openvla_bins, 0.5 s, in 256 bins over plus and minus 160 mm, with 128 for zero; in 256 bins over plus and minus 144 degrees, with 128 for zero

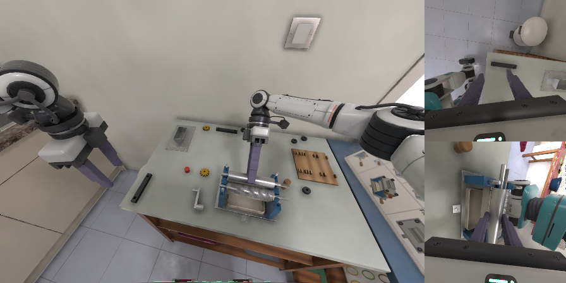R 129 122 477, -15 99 1, -14 -1 -99, 33. L -291 90 411, 0 70 72, -7 -72 69, 60. Base. Head 0 46. Camera 535, 0 -70 -72

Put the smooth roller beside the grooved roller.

128 137 137 128 128 128 1 128 128 128 128 128 128 119 128 128 128 128 128
